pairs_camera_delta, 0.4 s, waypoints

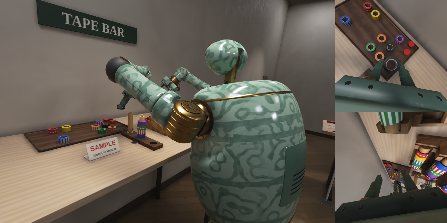R -62 -108 1160, -75 66 -5, 62 68 -38, 52. L -249 -33 981, -58 78 23, 11 -21 97, 41. Base. Camera 345, 8 -97 -22

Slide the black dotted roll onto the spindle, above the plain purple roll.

R: position x=+0 y=+0 z=+0 rotation rx=+0.1 ry=+0.0 rz=+0.0 | L: position x=+106 y=-3 z=-113 rotation rx=-0.1 ry=-0.4 rz=-0.6 grip=-5 | base forward=+0 left=+0 turn_left=+0.0
